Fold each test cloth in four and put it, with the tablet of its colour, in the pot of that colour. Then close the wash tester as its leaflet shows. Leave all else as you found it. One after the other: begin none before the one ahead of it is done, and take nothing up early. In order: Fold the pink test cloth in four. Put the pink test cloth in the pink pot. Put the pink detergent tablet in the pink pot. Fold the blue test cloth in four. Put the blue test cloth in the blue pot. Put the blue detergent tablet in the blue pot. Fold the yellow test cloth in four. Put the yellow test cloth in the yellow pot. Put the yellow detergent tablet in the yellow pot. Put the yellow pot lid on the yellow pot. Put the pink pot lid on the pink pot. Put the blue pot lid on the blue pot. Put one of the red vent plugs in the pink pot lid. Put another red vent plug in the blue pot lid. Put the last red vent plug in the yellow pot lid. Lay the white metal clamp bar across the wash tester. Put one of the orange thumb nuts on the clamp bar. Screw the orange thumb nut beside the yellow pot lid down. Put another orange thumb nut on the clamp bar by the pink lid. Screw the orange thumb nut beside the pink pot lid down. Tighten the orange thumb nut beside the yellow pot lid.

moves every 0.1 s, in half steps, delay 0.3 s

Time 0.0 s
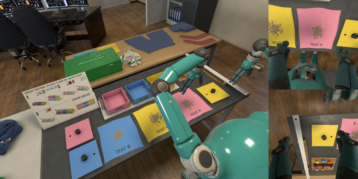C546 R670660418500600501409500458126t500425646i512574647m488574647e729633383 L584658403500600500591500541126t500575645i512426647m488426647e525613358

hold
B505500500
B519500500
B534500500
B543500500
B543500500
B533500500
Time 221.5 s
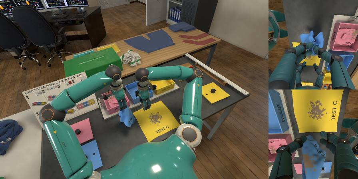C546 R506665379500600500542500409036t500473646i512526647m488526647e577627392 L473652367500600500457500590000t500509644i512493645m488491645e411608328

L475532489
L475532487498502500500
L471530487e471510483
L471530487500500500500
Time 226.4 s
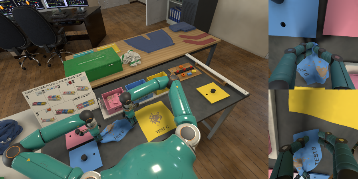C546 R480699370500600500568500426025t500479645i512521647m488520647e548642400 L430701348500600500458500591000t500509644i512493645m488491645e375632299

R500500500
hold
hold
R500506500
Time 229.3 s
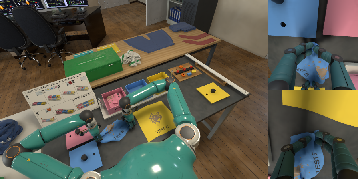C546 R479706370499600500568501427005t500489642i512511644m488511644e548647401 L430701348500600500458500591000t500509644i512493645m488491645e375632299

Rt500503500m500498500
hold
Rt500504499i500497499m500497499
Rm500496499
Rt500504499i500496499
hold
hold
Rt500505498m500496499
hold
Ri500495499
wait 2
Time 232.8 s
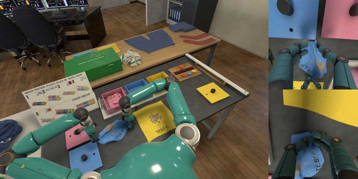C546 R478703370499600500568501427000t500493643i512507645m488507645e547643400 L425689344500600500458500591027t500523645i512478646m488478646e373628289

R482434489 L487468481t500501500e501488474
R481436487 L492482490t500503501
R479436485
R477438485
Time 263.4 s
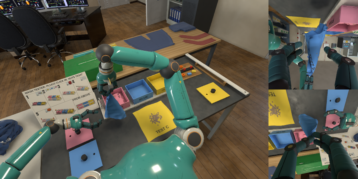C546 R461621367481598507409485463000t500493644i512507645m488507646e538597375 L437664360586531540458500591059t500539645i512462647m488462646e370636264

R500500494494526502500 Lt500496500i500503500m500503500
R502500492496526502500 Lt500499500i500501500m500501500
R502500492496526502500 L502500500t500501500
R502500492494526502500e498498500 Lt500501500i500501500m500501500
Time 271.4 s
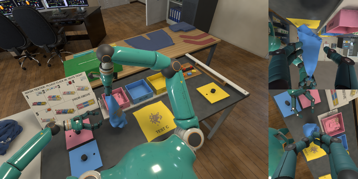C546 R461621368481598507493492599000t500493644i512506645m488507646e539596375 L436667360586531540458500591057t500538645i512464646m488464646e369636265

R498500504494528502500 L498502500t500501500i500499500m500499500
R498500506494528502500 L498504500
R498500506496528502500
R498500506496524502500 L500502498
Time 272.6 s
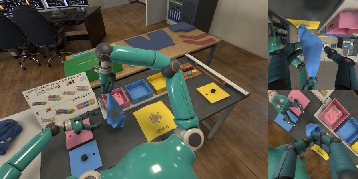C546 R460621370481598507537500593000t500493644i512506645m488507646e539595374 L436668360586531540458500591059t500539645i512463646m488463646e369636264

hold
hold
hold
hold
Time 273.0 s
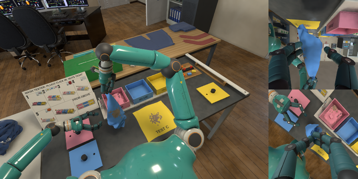C546 R460621370481598507537500593000t500493644i512506645m488507646e539595374 L436668360586531540458500591059t500539645i512463646m488463646e369636264

hold
hold
hold
hold
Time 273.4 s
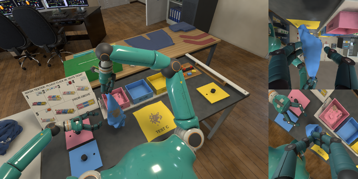C546 R460621370481598507537500593000t500493644i512506645m488507646e539595374 L436668360586531540458500591059t500539645i512463646m488463646e369636264

hold
hold
hold
hold
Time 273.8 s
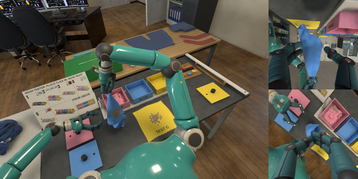C546 R460621370481598507537500593000t500493644i512506645m488507646e539595374 L436668360586531540458500591059t500539645i512463646m488463646e369636264

L502500500t500502500i500498500m500498500
L506500500t500504500i500495500m500496500
L514498501t500507500i500493500m500493500
L520498501t500504500i500496500m500496500
L524498503t500510500i500490500m500490500
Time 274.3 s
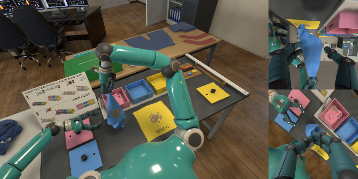C546 R460621370481598507537500593000t500493644i512506645m488507646e539595374 L436668360586531540458500591062t500540645i512461646m488461646e369636265

L528498505t500503500i500496500m500496500
L528500507t500508500i500491500m500491500
L526502509
L526502509t500505500
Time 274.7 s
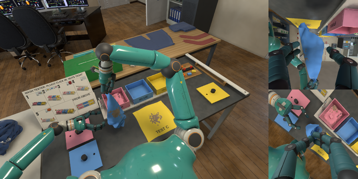C546 R460621370481598507537500593000t500493644i512506645m488507646e539595374 L441668360586531540458500591079t500549645i512452647m488453647e369636267

L526502509
L525504511
L525504511t500501500
L524504509
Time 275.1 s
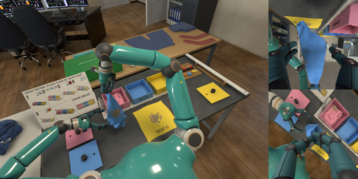C546 R460621370481598507537500593000t500493644i512506645m488507646e539595374 L447668362586531540458500591089t500554645i512447647m488447647e369636271

L520504509
L514504507
L508504504
hold
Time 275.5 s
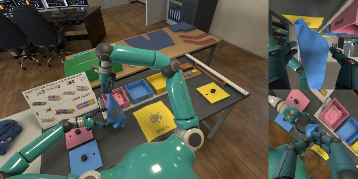C546 R460621370481598507537500593000t500493644i512506645m488507646e539595374 L452669365586531540458500591090t500554645i512447647m488447647e369637276

hold
L500500500t500499500m500501500
Lt500495500i500503500m500503500
Lt500497500m500502500
Lt500496500i500503500m500503500
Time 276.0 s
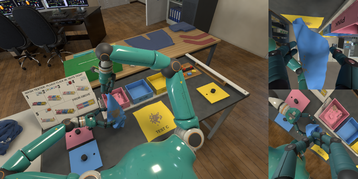C546 R460621370481598507537500593000t500493644i512506645m488507646e539595374 L453670365586531540458500591090t500555645i512447647m488447647e369637277

Lt500499500i500503500m500504500
Li500501500m500501500
Lt500498500i500504500m500503500
Lt500498500i500502500m500502500
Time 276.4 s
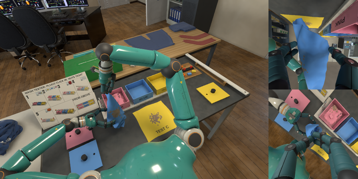C546 R460621370481598507537500593000t500493644i512506645m488507646e539595374 L453670365586531540458500591084t500551645i512449647m488450646e369637277

Lt500498500i500503500m500503500
Lt500493500i500506500m500507500
Lt500499500i500502500m500502500
Lt500496500i500504500m500504500
Lt500502500i500501500m500501500
Lt500497500i500505500m500505500
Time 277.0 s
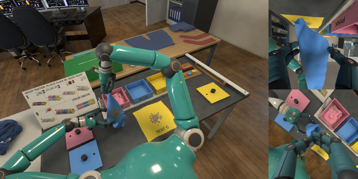C546 R460621370481598507537500593000t500493644i512506645m488507646e539595374 L453670365586531540458500591073t500546645i512455647m488456646e369637277

Lt500491500i500509500m500509500
Lt500488499i500510499m500510499
Lt500488499i500510499m500510499
Lt500490499i500509499m500509499
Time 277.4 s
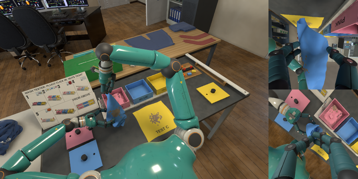C546 R460621370481598507537500593000t500493644i512506645m488507646e539595374 L453670365586531540458500591068t500545645i512458647m488459646e369637277

Lt500493499i500508499m500508499
Li500506500m500506500
Lt500498500
Lt500500501i500500501m500500501
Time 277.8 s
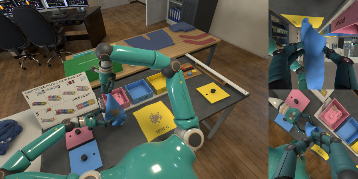C546 R460621370481598507537500593000t500493644i512506645m488507646e539595374 L453670365586531540458500591042t500530644i512470646m488471645e369637277

Lt500503501i500498501m500498501
Lt500498500i500502500m500501500
L502500500t500493499i500505499m500505499
Lt500490498i500508499m500508499
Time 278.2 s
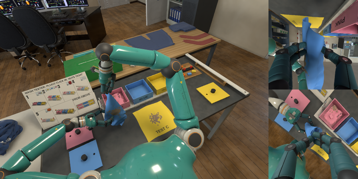C546 R460621370481598507537500593000t500493644i512506645m488507646e539595374 L453670365586531540458500591037t500528645i512474646m488474646e369637277

Lt500491498i500507499m500508499
Lt500493499i500507499m500507499
Lt500494499i500506499m500506499
Lt500495499i500506499m500505499
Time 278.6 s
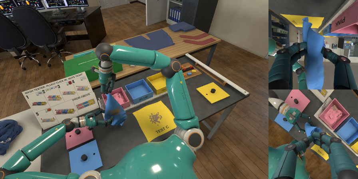C546 R460621370481598507537500593000t500493644i512506645m488507646e539595374 L454670365586531540458500591025t500521644i512479645m488479645e369637277

Lt500495499i500505499m500505499
Li500504500
Lt500497500i500503500m500504500
Lt500497500i500503500
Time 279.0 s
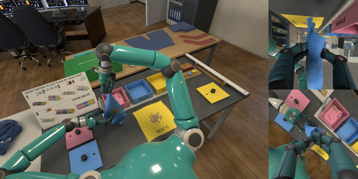C546 R460621370481598507537500593000t500493644i512506645m488507646e539595374 L454670365586531540458500591011t500514642i512486644m488486644e369637277

Lt500497500i500503500m500503500
Lt500497500i500503500m500503500
Lt500497500i500503500m500503500
Lt500497499i500503499m500503499
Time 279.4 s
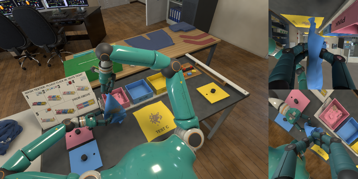C546 R460621370481598507537500593000t500493644i512506645m488507646e539595374 L454670365586531540458500591003t500510642i512490644m488490644e369637277

Lt500497499i500504499m500504499
hold
hold
Lt500497499
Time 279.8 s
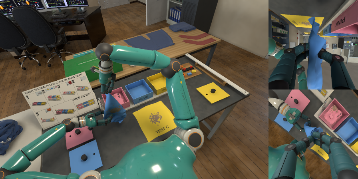C546 R460621370481598507537500593000t500493644i512506645m488507646e539595374 L454670365586531540458500591000t500508642i512492644m488493644e369637277

Li500503499
hold
hold
Lt500496499
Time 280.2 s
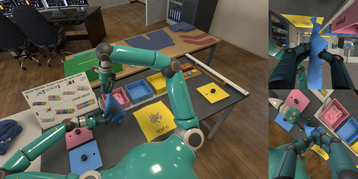C546 R460621370481598507537500593000t500493644i512506645m488507646e539595374 L454670365586531540458500591000t500508642i512493644m488494644e369637277

hold
Lm500503499
Li500504499
L498500500m500504499
R502502502500502500500 L494500500498500504500
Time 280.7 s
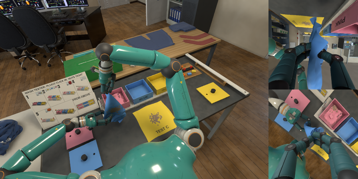C546 R460621370481598507537500593000t500493644i512506645m488507646e539595374 L454670365586531540458500591000t500507642i512493645m488494644e369637277

R502504502 L488500497498500506500t500496499i500505499
R504508504498504500500e502510510 L482498495496500510500m500504499
R504512504498506500500e501516516 L476498493493500514500t500495498i500505498
R506514506498506500500e503516516 L472496491491500518500t500494498m500505499
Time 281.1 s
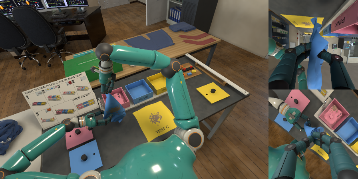C546 R460622370481598507537500593000t500493644i512506645m488507646e539595374 L453670365586533540458500591000t500507643i512493645m488494645e369636276

R506512506498506500500e505514514 L468496490491500520500i500505498m500505498
R508512506498508500500e508510510 L468496490491500520500
R506514506498506500500e510506508 L470496493491500520500i500506498
R506514508496506500500 L472494493491500520500m500506498
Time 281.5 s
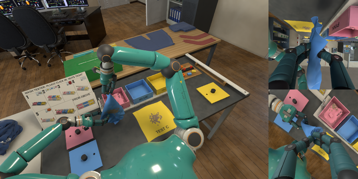C546 R461624371482598506541502591000t500493644i512506645m488507646e539599377 L447669363582544538458500591000t500507643i512494645m488494645e370633273

R506514508496508500500 L474492495491500520500
R508514506498508500500 L474490495491500520500t500493497
R508514506498506500500 L474486495491500520500
R506514506498506500500 L476484493491500518500
